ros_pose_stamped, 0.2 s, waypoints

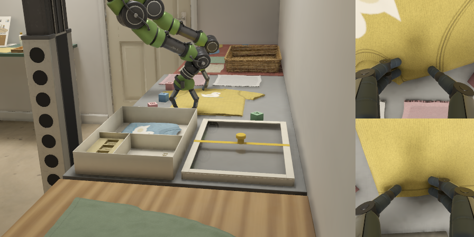R 453 28 20, -1 0 -100, 100 -7 0, 50, tips 0 -34 145, 12 33 146, -12 33 146. L 483 398 21, 0 0 -100, -100 7 0, 50, tips 0 34 146, 12 -33 146, -12 -33 146. Base. Camera 634 -1688 560, -12 94 -32, 99 11 -3
right_pose: {position: {x: 0.4531, y: 0.0275, z: 0.0199}, orientation: {x: -0.733, y: -0.680, z: 0.003, w: 0.001}}
right_gripper: {position: 0.0502}
right_thumb: {thumb_x: 0.0000, thumb_y: -0.0343, thumb_z: 0.1449}
right_index: {index_x: 0.0115, index_y: 0.0330, index_z: 0.1463}
right_middle: {middle_x: -0.0115, middle_y: 0.0330, middle_z: 0.1463}
left_pose: {position: {x: 0.4833, y: 0.3983, z: 0.0213}, orientation: {x: 0.681, y: -0.733, z: 0.000, w: 0.003}}
left_gripper: {position: 0.0500}
left_thumb: {thumb_x: 0.0000, thumb_y: 0.0338, thumb_z: 0.1457}
left_index: {index_x: 0.0115, index_y: -0.0332, index_z: 0.1463}
left_middle: {middle_x: -0.0115, middle_y: -0.0332, middle_z: 0.1463}
base: {forward: 0.0000, left: 0.0000, turn_left: 0.000}

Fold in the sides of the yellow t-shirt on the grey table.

right_pose: {position: {x: 0.4541, y: 0.0276, z: 0.0148}, orientation: {x: -0.733, y: -0.680, z: 0.002, w: 0.001}}
right_gripper: {position: 0.0506}
right_thumb: {thumb_x: 0.0000, thumb_y: -0.0345, thumb_z: 0.1450}
right_index: {index_x: 0.0115, index_y: 0.0331, index_z: 0.1462}
right_middle: {middle_x: -0.0115, middle_y: 0.0331, middle_z: 0.1462}
left_pose: {position: {x: 0.4834, y: 0.3986, z: 0.0158}, orientation: {x: 0.681, y: -0.733, z: 0.000, w: 0.002}}
left_gripper: {position: 0.0501}
left_thumb: {thumb_x: 0.0000, thumb_y: 0.0341, thumb_z: 0.1457}
left_index: {index_x: 0.0115, index_y: -0.0333, index_z: 0.1462}
left_middle: {middle_x: -0.0115, middle_y: -0.0333, middle_z: 0.1462}
